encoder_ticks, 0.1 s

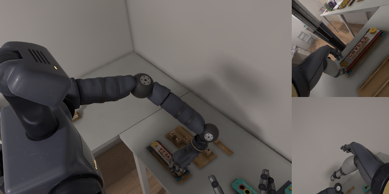R joints -22 35 38 142 -99 32 -117, 417 -278 1305, 50 87 3, 85 -50 20, 96, tips 15 -12 123, 21 106 124, 4 106 125, -13 107 122, -28 104 102. L joints 75 3 -119 55 -58 88 37, 444 53 882, -5 1 -100, 99 -15 -5, 35, tips 16 -22 125, 23 -72 125, 6 -72 125, -10 -40 65, -22 -39 58. Torso joints 830. Camera 145 -516 1878, 24 70 -67, 90 -42 -12
1798,2443,2483,3667,917,2417,712,96,15,-12,123,21,106,124,4,106,125,-13,107,122,-28,104,102,2904,2079,692,2673,1389,3050,2471,35,16,-22,125,23,-72,125,6,-72,125,-10,-40,65,-22,-39,58,830

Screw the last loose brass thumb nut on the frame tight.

1798,2443,2482,3667,916,2417,713,96,15,-12,123,21,106,124,4,106,125,-13,107,122,-28,104,102,2946,2128,712,2750,1415,3042,2540,35,15,-22,125,23,-72,125,6,-72,126,-10,-40,65,-22,-39,59,830
